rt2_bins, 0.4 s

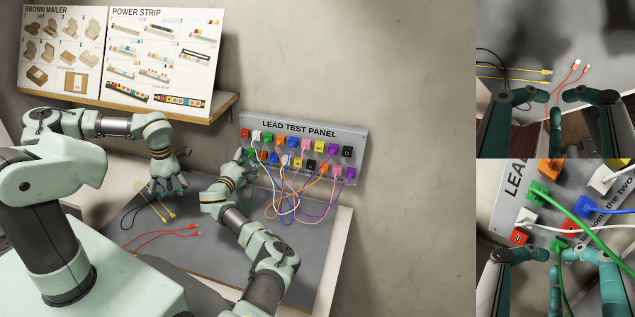R 697 174 181, 98 17 -1, -1 0 -100, 22, tips 0 -19 133, 16 10 133, -16 9 132. L 454 305 142, 0 0 -100, 31 -95 0, 22, tips 0 20 133, 16 -9 132, -16 -10 133. Base. Camera -53 -350 799, 66 50 -56, 57 -82 -6

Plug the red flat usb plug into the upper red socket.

0 71 116 135 128 128 128 216 128 129 128 128 128 128 128 128 128 128 120 118 128 128 137 209 128 129 128 130 127 128 126 128 128 128 128 128
